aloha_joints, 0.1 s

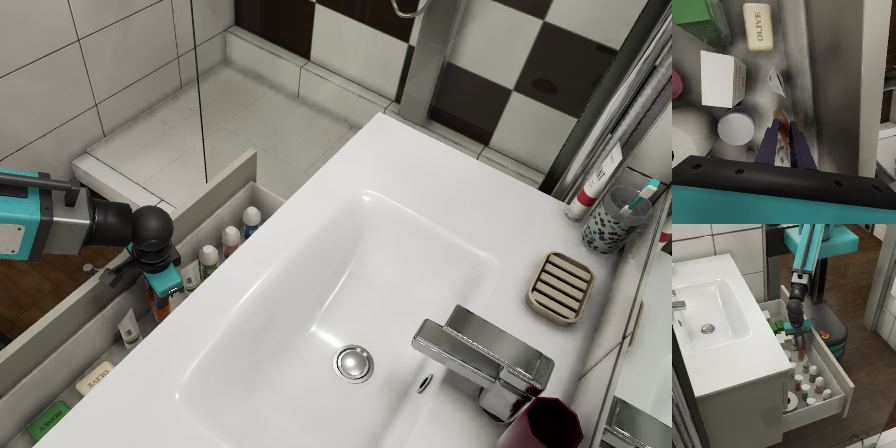R joints 36 64 34 9 -68 -22, 464 -255 91, 5 15 -99, 30 94 16, 18. Torso joints 508. Camera 98 -784 1059, 59 27 -76, 54 -83 12
[0.635, 1.122, 0.034, 0.163, -1.179, -0.389, 0.14, 0.508]

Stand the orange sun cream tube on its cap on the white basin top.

[0.635, 1.120, 0.034, 0.163, -1.178, -0.389, 0.13, 0.511]
